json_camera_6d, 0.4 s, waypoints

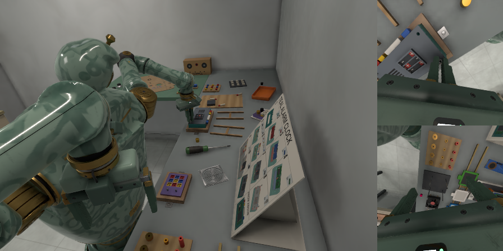R -125 160 393, 11 85 52, 97 -20 12, 110. L 8 -32 1102, 12 84 52, -90 32 -30, 8. Base. Camera 1404, -12 -85 -51
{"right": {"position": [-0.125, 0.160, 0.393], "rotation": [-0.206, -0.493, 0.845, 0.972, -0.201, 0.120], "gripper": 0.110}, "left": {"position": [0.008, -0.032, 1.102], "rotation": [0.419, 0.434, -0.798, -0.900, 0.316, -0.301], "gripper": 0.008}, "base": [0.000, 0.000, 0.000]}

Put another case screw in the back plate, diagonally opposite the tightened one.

{"right": {"position": [-0.125, 0.160, 0.393], "rotation": [-0.206, -0.493, 0.845, 0.972, -0.201, 0.120], "gripper": 0.110}, "left": {"position": [0.009, -0.028, 1.104], "rotation": [0.417, 0.438, -0.796, -0.901, 0.314, -0.299], "gripper": 0.000}, "base": [0.000, 0.000, 0.000]}
